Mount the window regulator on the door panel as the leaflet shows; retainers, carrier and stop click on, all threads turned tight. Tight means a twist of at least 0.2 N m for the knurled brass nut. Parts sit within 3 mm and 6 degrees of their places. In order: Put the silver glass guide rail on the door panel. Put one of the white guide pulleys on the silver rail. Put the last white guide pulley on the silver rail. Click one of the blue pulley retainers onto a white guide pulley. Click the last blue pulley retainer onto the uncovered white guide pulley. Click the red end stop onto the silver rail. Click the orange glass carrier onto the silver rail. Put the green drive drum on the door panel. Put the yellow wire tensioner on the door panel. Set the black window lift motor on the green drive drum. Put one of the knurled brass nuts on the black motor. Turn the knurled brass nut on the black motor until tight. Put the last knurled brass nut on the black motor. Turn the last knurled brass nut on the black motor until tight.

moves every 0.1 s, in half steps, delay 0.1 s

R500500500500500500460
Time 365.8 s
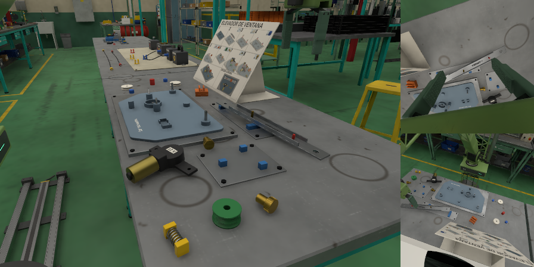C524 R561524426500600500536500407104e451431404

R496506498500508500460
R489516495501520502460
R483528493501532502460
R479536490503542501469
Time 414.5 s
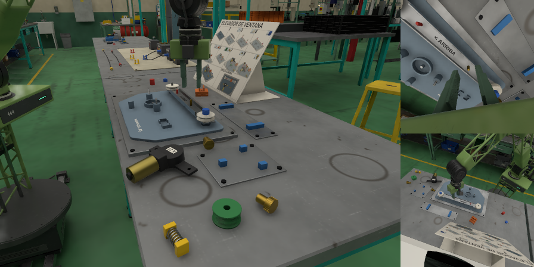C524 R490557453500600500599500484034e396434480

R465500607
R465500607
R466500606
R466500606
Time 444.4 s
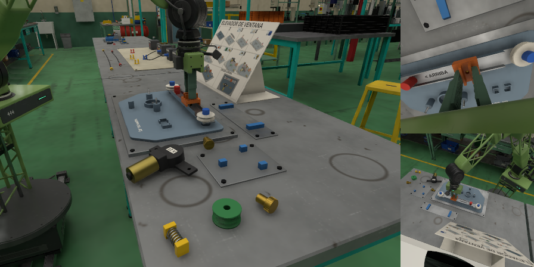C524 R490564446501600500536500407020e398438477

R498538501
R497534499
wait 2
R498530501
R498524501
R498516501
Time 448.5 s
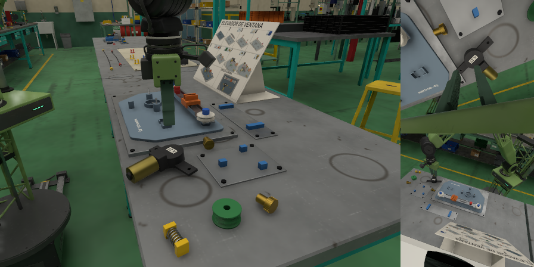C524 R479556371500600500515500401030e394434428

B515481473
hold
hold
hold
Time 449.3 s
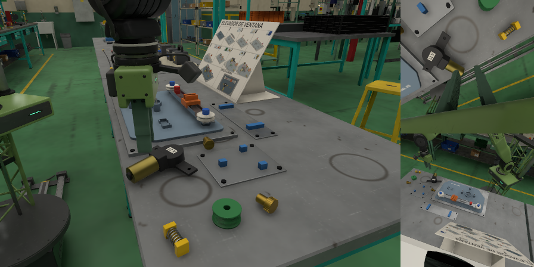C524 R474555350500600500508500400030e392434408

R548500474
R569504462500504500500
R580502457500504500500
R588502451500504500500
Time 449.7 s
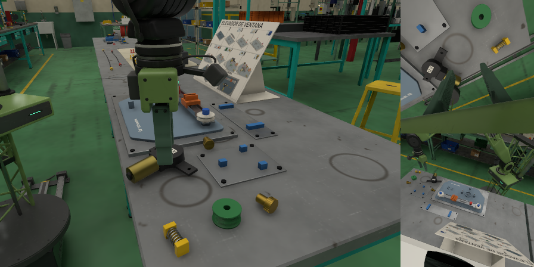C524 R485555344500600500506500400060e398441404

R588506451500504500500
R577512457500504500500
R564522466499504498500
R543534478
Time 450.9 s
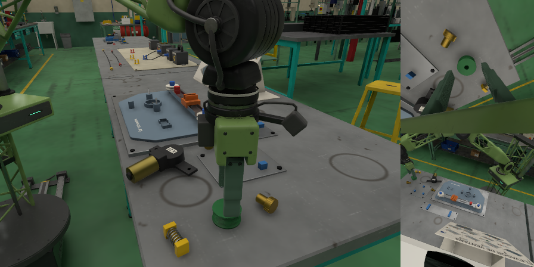C524 R507567332500600500502500400060e416470394

R498518501
R498524501
R498526501500502500500
R498524501
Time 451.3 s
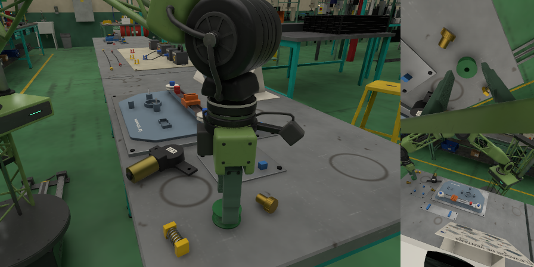C524 R507571332500600500502500400060e416471394

R500518500
R500510500
hold
hold
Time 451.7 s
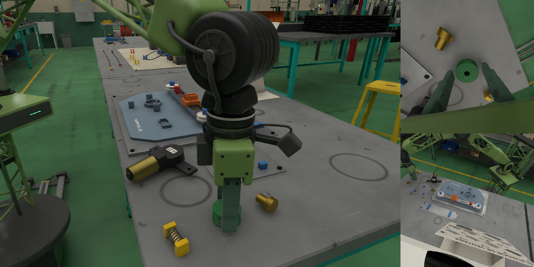C524 R507575332500600500502500400060e417472393

R500498500500500500460
R500498500500500500460
R500500500500500500460
R500500500500500500460
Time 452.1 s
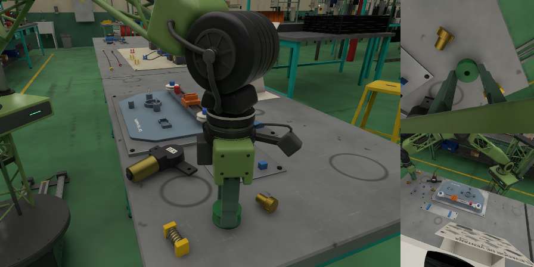C524 R507575332500600500502500400045e417472393

R500500500501500502490
R500500500500500500490
R500500500500500500490
hold
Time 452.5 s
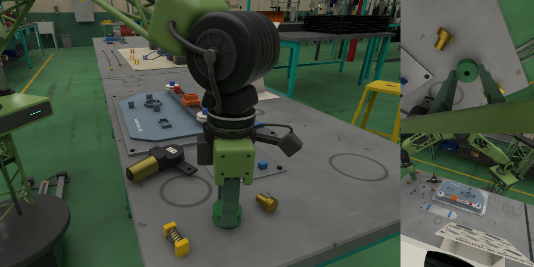C524 R507575332500600500502500400044e417473393

hold
R500500500
hold
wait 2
R500480500
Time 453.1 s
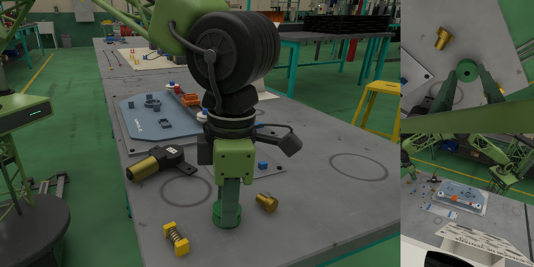C524 R507575332500600500502500400044e417473393

R500458500
R500438500
R499432503
R497432509
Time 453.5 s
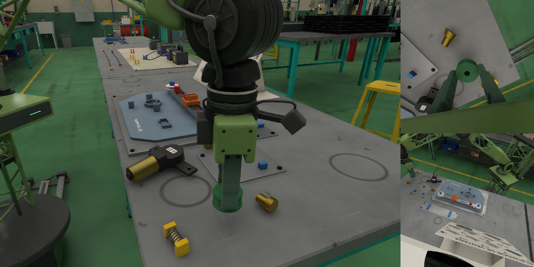C524 R507565332500600500502500400044e415470394

R492438520
R483454543
R473472567
R466484589
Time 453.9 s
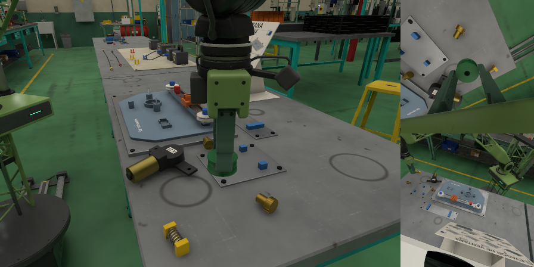C524 R504554339500600500501500400044e412461398

R460494600
R457498607
R458498609
R459500606
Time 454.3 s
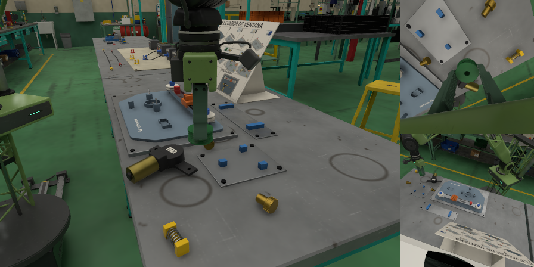C524 R496552361500600500502500400044e405444412

R459500606
R459498606
R459498606
R457498607
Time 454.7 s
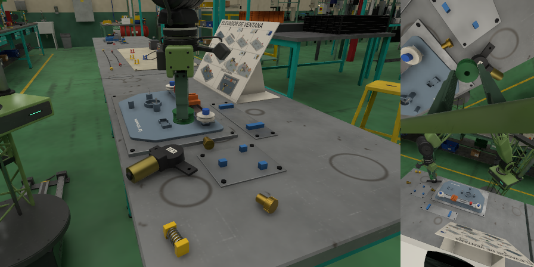C524 R488552381500600500502500400044e398430425

R457500607
R459498606
R459500606
R459500606
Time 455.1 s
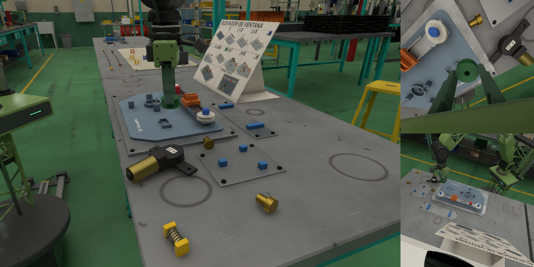C524 R478552408500600500501500400044e392421439

R459498606
R459498606
R459498606
R460500608
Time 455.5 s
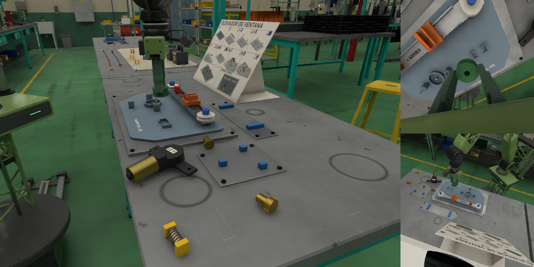C524 R469552431500600500502500400044e385413452

R459502606
R464508595
R470514579
R478530556
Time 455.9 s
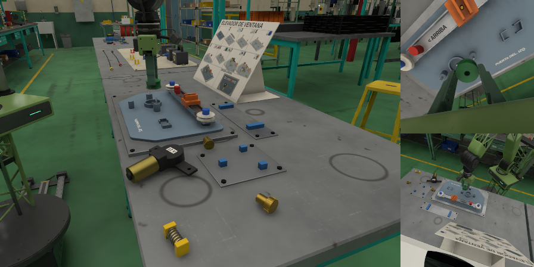C524 R460553453500600499502499400044e380408464

R487542533
R495546513
R498540504
R500522500
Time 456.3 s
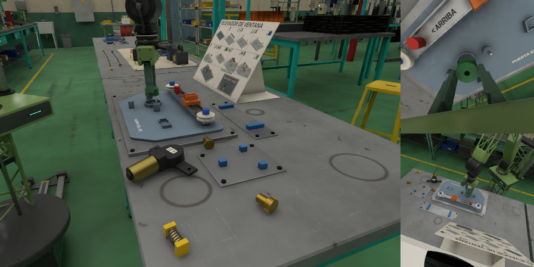C524 R458562459500600500502500400044e383410468

R500508500
hold
hold
R500504500
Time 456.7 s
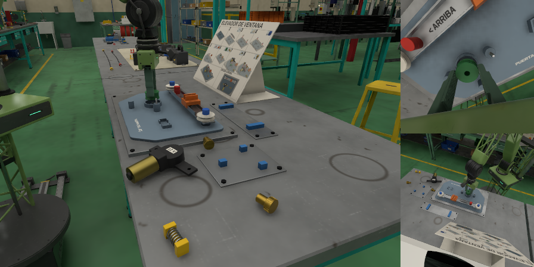C524 R458564459500600500502500400044e385411467

R500508500
R500512500
R500510500
R500510500
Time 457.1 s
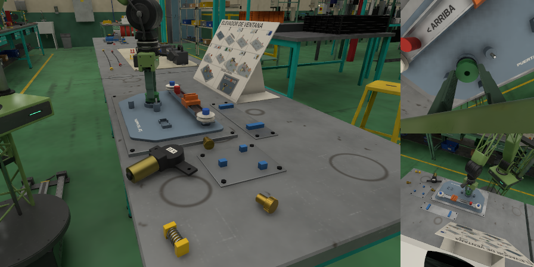C524 R458566459500600500502500400044e386412467

R500508500
R500510500
R498514501
R500514500
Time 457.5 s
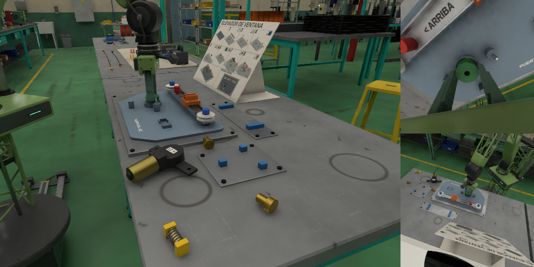C524 R458568459500600500502500400044e388413467

R500512500
hold
hold
hold
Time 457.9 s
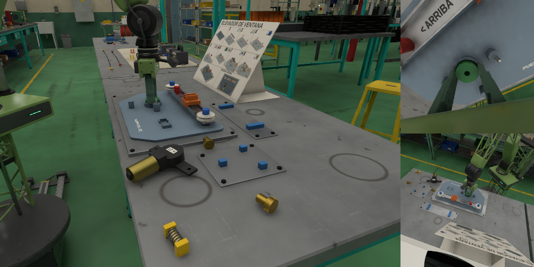C524 R458570459500600500502500400044e389414467

R500502500500500500510
hold
hold
hold
hold
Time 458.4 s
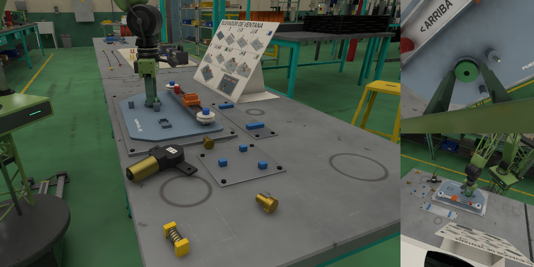C524 R458570459500600500502500400054e389414467

hold
R501482502
R500462500
R501446494
R503444483500498500505
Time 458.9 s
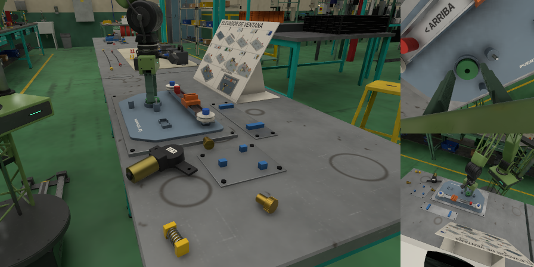C524 R458566459500600500502500400055e387412467

R507452461501496502500
R513466438500494500500
R520486413500492500500
R523494399500490500500
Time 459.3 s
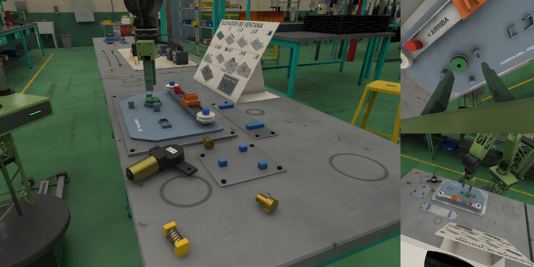C524 R459556451500600500504500400060e381409464

R524500391500488500500
R524500391500488500500
R526500390500488500500
R525502388497488499500
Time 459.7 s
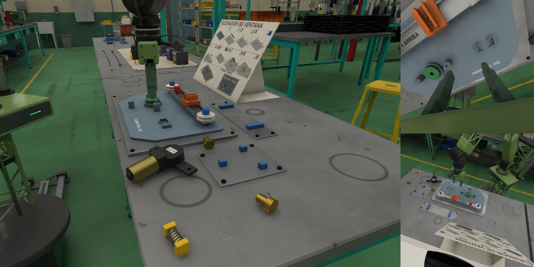C524 R464555428500600501513501401060e384412451

R523500389497488499500
R524502391500488500500
R526500390500488500500
R524500391499488498500
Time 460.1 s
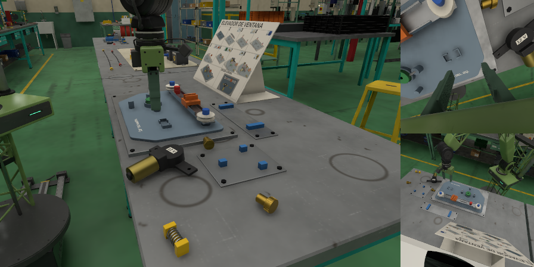C524 R470555404499600501522501402060e388418438

R524500391499488498500
R523502389499488498500
R524502391498488501500
R524500391498488501500
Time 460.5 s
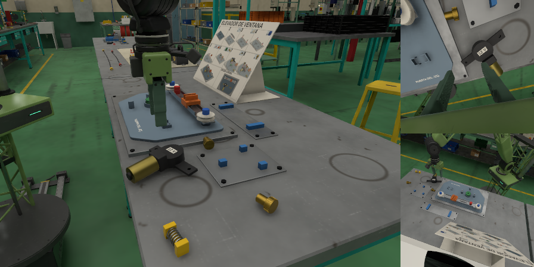C524 R475555380500600501531501405060e392426424

R526500390499488498500
R523500389499490498500
R524500391499490498500
R524502391500488500500
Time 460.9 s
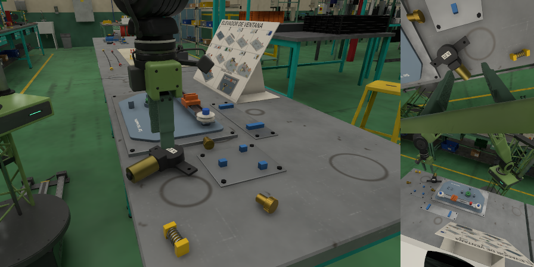C524 R480555356500600501539501408060e396436410

R524502391500488500500
R524504394499488498500
R520510406499490498500
R517520423497492499500
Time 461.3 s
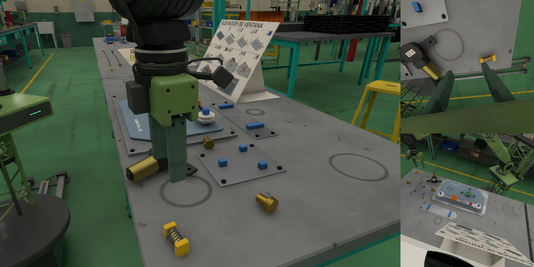C524 R486556332500600501547501412060e400449396

R514536449497494499500
R506546474
R502548489
R501540497500500500500
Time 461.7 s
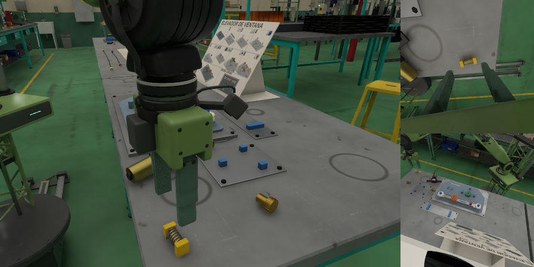C524 R488563320500600500551500414060e403460388

R500524500
hold
hold
hold
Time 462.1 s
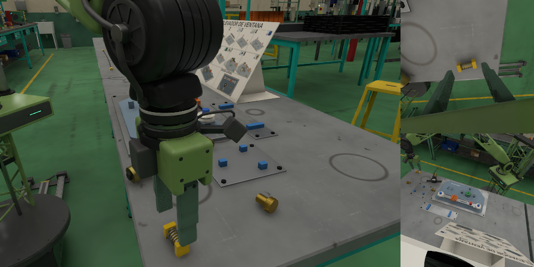C524 R488568320500600500551500414060e405462387

hold
hold
R501500502
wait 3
R498508501
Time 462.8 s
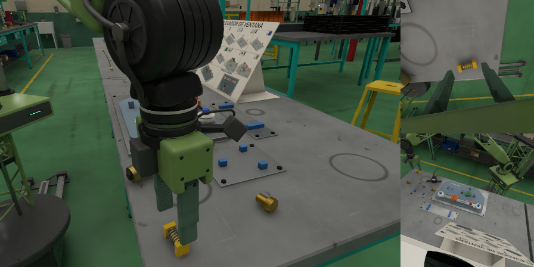C524 R488568320500600500551500414060e405462387

R498518501
R500526500
R500528500
R498524501
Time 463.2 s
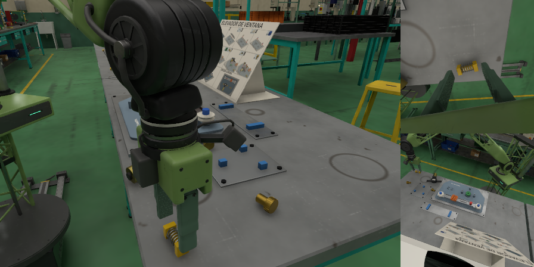C524 R488572320500600500551500414060e405463387

R498518501
R500510500
hold
R500500500500500500460
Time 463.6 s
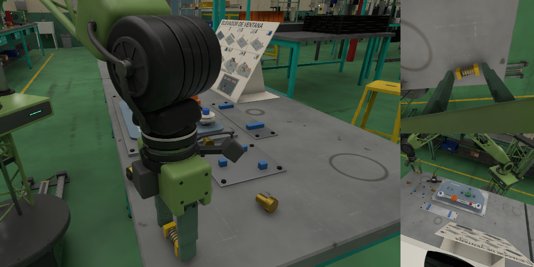C524 R488576320500600500551500414060e406465386

R500500500500500500460
R500500500500500500460
R500500500500500500460
R500500500500500500490
